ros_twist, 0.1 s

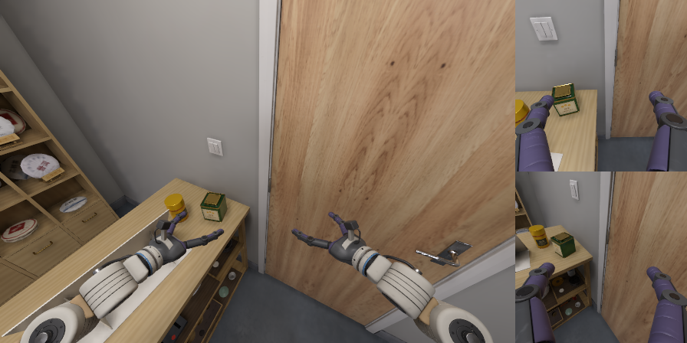R 418 -178 1183, 84 41 -34, 44 -90 0, 125, tips 0 -71 146, 0 71 147. L 417 177 1184, 84 -41 -35, -44 -90 0, 126, tips 0 73 146, 0 -73 147. Base. Head 0 38. Camera 101 -2 1634, 79 0 -62, 0 -100 0

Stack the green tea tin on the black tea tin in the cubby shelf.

right_twist: {linear: {x: 0.000, y: 0.000, z: 0.000}, angular: {x: 0.00, y: 0.00, z: 0.00}}
right_gripper: {position: 0.125}
right_thumb: {thumb_x: 0.000, thumb_y: 0.000, thumb_z: 0.000}
right_index: {index_x: 0.000, index_y: 0.000, index_z: 0.000}
left_twist: {linear: {x: 0.000, y: 0.000, z: 0.000}, angular: {x: 0.00, y: 0.00, z: 0.00}}
left_gripper: {position: 0.126}
left_thumb: {thumb_x: 0.000, thumb_y: 0.000, thumb_z: 0.000}
left_index: {index_x: 0.000, index_y: 0.000, index_z: 0.000}
cmd_vel: {linear: {x: 0.068, y: -0.054}, angular: {z: -0.07}}
head: {pan: 0.00, tilt: 0.00}
